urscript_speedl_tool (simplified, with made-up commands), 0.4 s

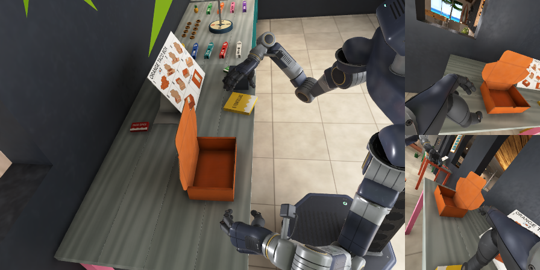R 83 728 980, -26 91 -33, -68 -41 -60, 96, tips 15 -35 108, 21 128 108, 4 129 109, -13 130 105, -30 124 84. L 24 689 373, -2 57 82, 100 -1 3, 48, tips 14 -15 124, 24 -78 125, 6 -79 125, -10 -41 67, -21 -39 60. Base. Camera 874, -9 70 71, 99 12 0

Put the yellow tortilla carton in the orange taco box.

right: speedl(in_tool([-0.055, -0.063, 0.040, 0.27, -0.25, 0.92]), a=5)
right: rq_move(0)
right: set_thumb([0.000, 0.003, 0.002])
right: set_index([0.000, 0.000, 0.002])
right: set_middle([0.000, -0.003, 0.002])
right: set_ring([0.000, -0.003, 0.001])
right: set_little([-0.001, 0.000, 0.003])
left: speedl(in_tool([0.000, 0.000, 0.000, 0.00, 0.00, 0.00]), a=5)
left: rq_move(127)
left: set_thumb([0.000, 0.000, 0.000])
left: set_index([0.000, 0.000, 0.000])
left: set_middle([0.000, 0.000, 0.000])
left: set_ring([0.000, 0.000, 0.000])
left: set_little([0.000, 0.000, 0.000])
set_base([0.000, 0.000, 0.000])
